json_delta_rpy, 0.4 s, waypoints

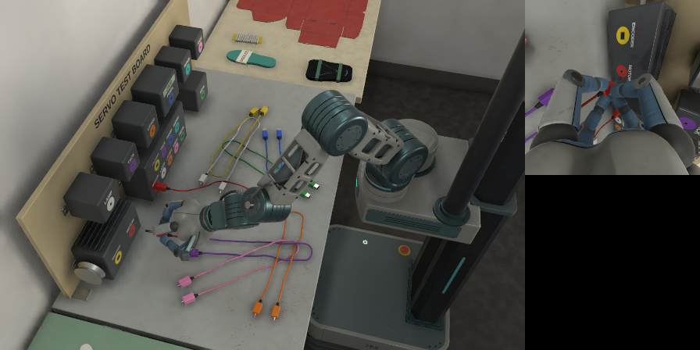R 617 377 912, 79 -4 -61, 39 -73 56, 11, tips 0 -22 154, 8 0 149, 0 9 149, -16 0 152. Base. Camera 223 992 1932, 15 -63 -76, -97 -24 1

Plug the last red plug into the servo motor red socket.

{"arm": {"position": {"x": 35.8, "y": -3.1, "z": -24.6}, "rotation": {"roll": -0.1, "pitch": 0.5, "yaw": -0.1}, "grip": 0.00, "thumb": {"thumb_x": 1.0, "thumb_y": 28.5, "thumb_z": -18.5}, "index": {"index_x": -26.5, "index_y": 0.0, "index_z": -23.0}, "middle": {"middle_x": 0.0, "middle_y": -26.8, "middle_z": -23.4}, "ring": {"ring_x": 33.5, "ring_y": -5.5, "ring_z": -25.5}}, "base": {"forward": -0.1, "left": 0.0, "turn_left": 0.0}}
